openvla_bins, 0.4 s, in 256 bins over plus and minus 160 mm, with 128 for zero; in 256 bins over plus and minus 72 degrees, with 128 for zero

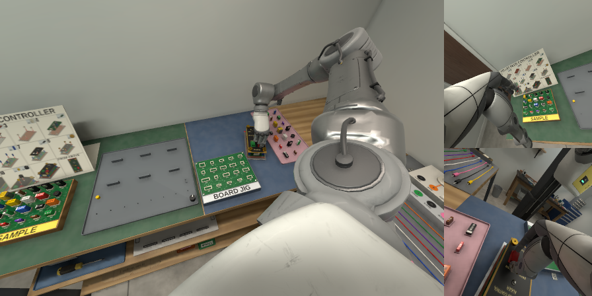R 187 -27 791, 0 68 73, -5 73 -68, 11, tips 15 31 134, 17 70 136, 7 47 75, -10 44 66. L -600 67 240, 0 66 75, 63 58 -51, 104, tips 9 10 133, 25 -112 135, 6 -113 135, -11 -113 131. Base. Head -39 48. Camera 642, 0 -66 -75

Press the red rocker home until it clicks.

128 127 126 128 128 128 0 128 128 128 128 128 128 128 128 128 128 128 128 128 128 128 128 128 128 255 128 128 128 128 128 128 128 128 128 128 128 128 128 128 128 128 128
